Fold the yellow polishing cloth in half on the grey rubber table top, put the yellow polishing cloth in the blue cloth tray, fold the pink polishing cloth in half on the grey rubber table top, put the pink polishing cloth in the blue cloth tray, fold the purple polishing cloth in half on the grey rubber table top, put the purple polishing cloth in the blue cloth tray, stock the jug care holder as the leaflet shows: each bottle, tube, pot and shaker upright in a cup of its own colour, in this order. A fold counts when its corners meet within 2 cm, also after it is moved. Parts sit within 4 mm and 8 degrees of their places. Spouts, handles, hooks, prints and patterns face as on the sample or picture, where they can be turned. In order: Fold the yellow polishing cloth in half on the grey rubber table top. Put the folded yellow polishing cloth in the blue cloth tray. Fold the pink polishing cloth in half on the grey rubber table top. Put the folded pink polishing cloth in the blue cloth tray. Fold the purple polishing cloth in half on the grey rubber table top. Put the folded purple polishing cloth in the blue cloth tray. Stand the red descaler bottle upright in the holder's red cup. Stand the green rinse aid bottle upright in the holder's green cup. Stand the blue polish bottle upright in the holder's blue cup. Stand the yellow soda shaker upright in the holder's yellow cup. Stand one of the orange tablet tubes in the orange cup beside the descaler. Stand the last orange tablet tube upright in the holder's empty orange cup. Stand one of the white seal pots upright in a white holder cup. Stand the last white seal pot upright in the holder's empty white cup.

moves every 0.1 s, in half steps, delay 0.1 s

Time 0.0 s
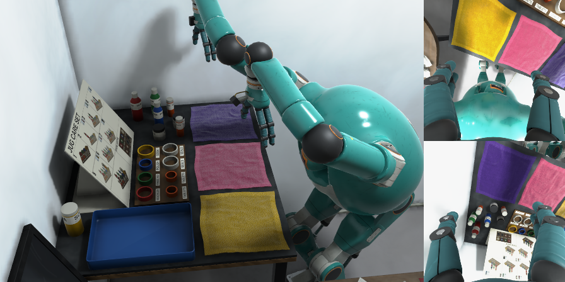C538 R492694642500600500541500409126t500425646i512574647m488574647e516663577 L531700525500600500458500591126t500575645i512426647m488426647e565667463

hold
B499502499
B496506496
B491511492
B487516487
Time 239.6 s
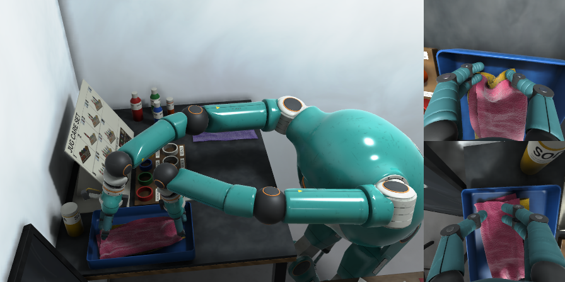C538 R420755479471595485488512599025t500479645i512520646m488520646e485706544 L474770493511599510515509401039t500528645i512474646m488470647e535710456

L502504490
L502504490
L500504492
hold
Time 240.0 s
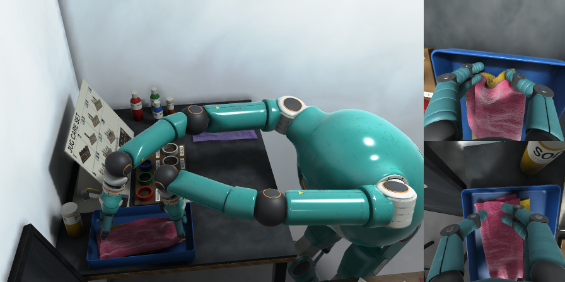C538 R420755479471595485488512599025t500479645i512520646m488520646e485706544 L474770491511599510515509401038t500528644i512474646m488470647e536710454

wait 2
Lt500516502
hold
Lt500515501
L501506499t500512500
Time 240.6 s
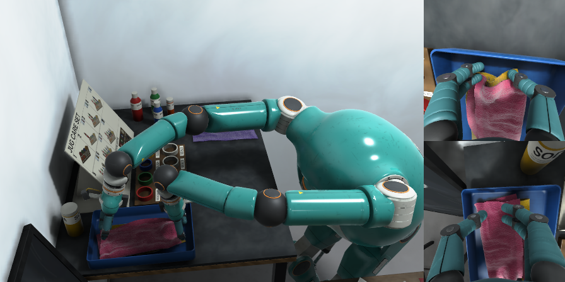C538 R420755479471595485488512599025t500479645i512520646m488520646e485706544 L474770491511599510515509401045t500535646i512474646m488470647e536710454

hold
hold
hold
hold
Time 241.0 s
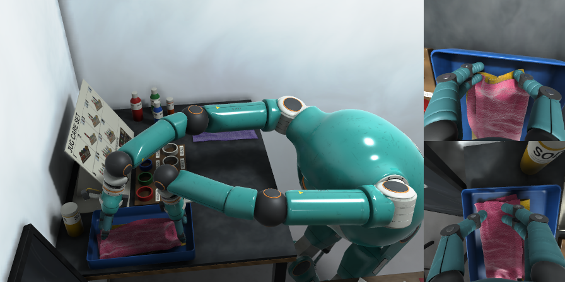C538 R420755479471595485487512599025t500479645i512520646m488520646e485706544 L474770491511599510515508401054t500543645i512474647m488471647e536710454

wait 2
L500506500497502500500
hold
L499504499499500499500
hold
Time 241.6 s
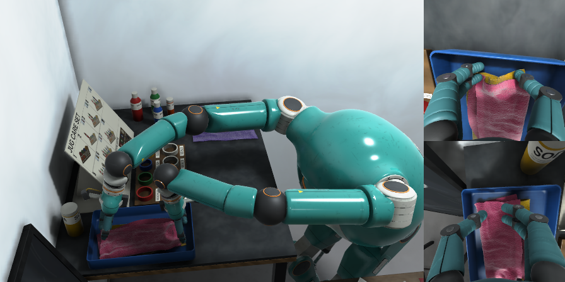C538 R420755479471595485488512599025t500479645i512520646m488520646e485706544 L475770491511599508514507401054t500544645i512474646m488471647e536710455

hold
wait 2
Lt500507500m500493500
hold
hold
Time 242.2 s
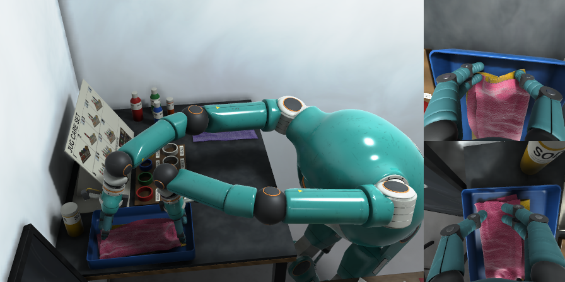C538 R420755479471595485487512599025t500479645i512520646m488520646e485706544 L474770491512599508514506401058t500547645i512474647m488469647e536710455

hold
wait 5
L500506500500500500500
hold
L500504500497500500500
